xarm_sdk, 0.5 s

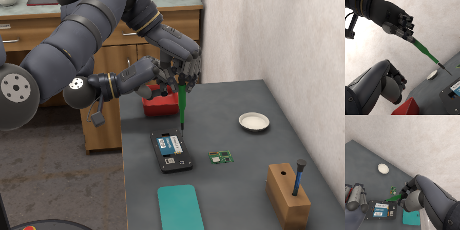R 471 -79 1030, 3 -11 -99, 100 -5 4, 2, tips 16 35 124, 17 59 125, 6 45 63, -10 43 56, -22 42 50. L 455 31 963, 82 31 -49, -51 -1 -86, 0, tips 21 -44 80, 18 -48 125, 6 -43 74, -10 -40 67, -22 -39 60. Base. Camera 509 -868 1489, -6 83 -56, 100 7 -1
right.set_servo_cartesian([471.1, -78.9, 1030.4, 177.7, 6.3, 86.7])
right.set_gripper_position(21)
right.move_thumb(15.6, 34.7, 124.3)
right.move_index(17.0, 59.0, 125.0)
right.move_middle(6.4, 45.1, 63.0)
right.move_ring(-10.3, 43.0, 55.9)
right.move_little(-22.1, 42.1, 50.4)
left.set_servo_cartesian([455.1, 31.0, 962.6, -119.7, 8.4, -74.0])
left.set_gripper_position(0)
left.move_thumb(20.9, -44.3, 80.4)
left.move_index(17.6, -47.9, 124.6)
left.move_middle(6.0, -43.4, 74.3)
left.move_ring(-10.1, -39.8, 66.6)
left.move_little(-22.3, -38.7, 59.9)
base.move(0.0, 0.0, 0.0)

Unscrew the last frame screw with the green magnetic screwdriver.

right.set_servo_cartesian([471.3, -80.3, 1025.3, 177.7, 6.6, 67.8])
right.set_gripper_position(0)
right.move_thumb(19.2, 56.0, 116.7)
right.move_index(19.6, 38.1, 116.1)
right.move_middle(6.3, 45.1, 63.0)
right.move_ring(-10.6, 42.4, 55.6)
right.move_little(-21.7, 42.2, 50.4)
left.set_servo_cartesian([455.3, 31.1, 962.5, -119.7, 8.4, -74.1])
left.move_thumb(21.0, -44.0, 79.8)
left.move_index(17.2, -47.6, 124.3)
left.move_middle(6.0, -43.2, 74.8)
left.move_ring(-10.1, -39.9, 66.5)
left.move_little(-22.1, -38.9, 60.0)
base.move(0.2, -0.1, 0.0)
